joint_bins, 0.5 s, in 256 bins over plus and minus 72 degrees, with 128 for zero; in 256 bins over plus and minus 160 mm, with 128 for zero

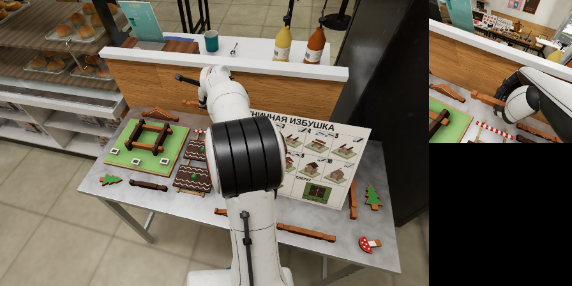R joints -6 25 94 -1 22 20, 780 132 158, 10 34 -94, 96 -28 0, 11, tips 21 50 176, 33 83 178, 9 83 177, -14 60 80, -31 59 72. Torso joints 528. Base. Camera 60 41 837, 60 6 -80, -2 -100 -9

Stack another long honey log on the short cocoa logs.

108 140 113 89 134 176 0 128 128 128 128 128 128 128 128 128 128 128 128 128 128 128 128 128 128 128
